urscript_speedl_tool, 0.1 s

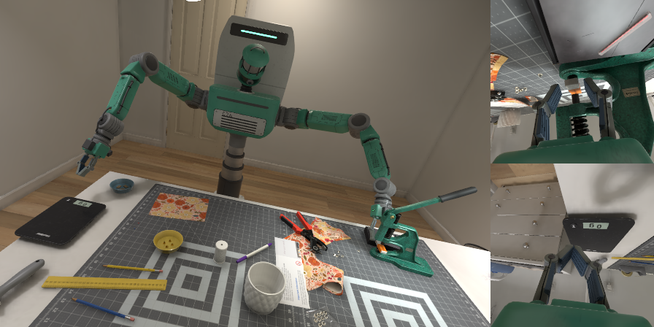R -537 542 831, -27 77 -58, 91 0 -42, 0. L 659 593 765, -10 77 -64, 99 0 -15, 41. Base. Camera 655, 8 42 90, 98 -18 0

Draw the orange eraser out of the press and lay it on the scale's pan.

speedl(in_tool([0.000, 0.000, 0.000, 0.00, 0.00, 0.00]), a=5) # right
rq_move(255) # right
speedl(in_tool([0.000, 0.000, 0.000, 0.00, 0.00, 0.00]), a=5) # left
rq_move(219) # left
set_base([0.000, 0.000, 0.00])
